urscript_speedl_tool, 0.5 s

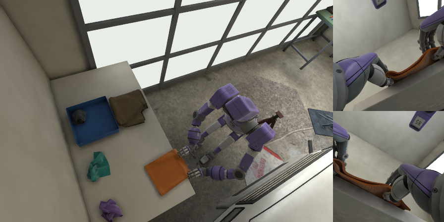R 321 1444 375, -83 -12 -55, 10 -99 7, 19, tips 15 30 124, 21 64 126, 4 64 125, -13 65 122. L 391 1458 242, -94 -11 -33, -10 99 -4, 0, tips 15 -36 126, 22 -51 126, 3 -51 126, -13 -47 122. Base. Camera 1469, 13 87 47, 99 -15 0

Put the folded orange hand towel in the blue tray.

speedl(in_tool([-0.020, 0.038, 0.025, 0.00, 0.02, 0.00]), a=5) # right
rq_move(206) # right
set_thumb([0.000, 0.002, 0.000]) # right
set_index([0.000, 0.000, 0.000]) # right
set_middle([0.000, -0.002, 0.000]) # right
set_ring([0.000, 0.000, 0.000]) # right
speedl(in_tool([-0.002, -0.037, 0.016, 0.00, 0.00, 0.00]), a=5) # left
rq_move(255) # left
set_thumb([0.000, 0.000, 0.000]) # left
set_index([0.000, 0.000, 0.000]) # left
set_middle([0.000, 0.000, 0.000]) # left
set_ring([0.000, 0.000, 0.000]) # left
set_base([0.000, 0.000, 0.000])
